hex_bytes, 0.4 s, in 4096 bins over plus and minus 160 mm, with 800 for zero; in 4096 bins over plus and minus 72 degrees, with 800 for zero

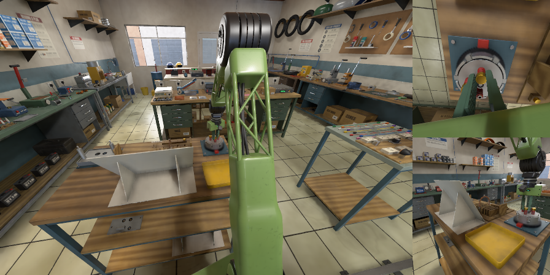R 64 527 814, 0 100 0, -88 0 -48, 20. Base. Head -22 32. Camera 623, 0 54 84, 100 0 0

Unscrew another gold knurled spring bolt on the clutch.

8027FD8057FF7FE417FFF800800800800800
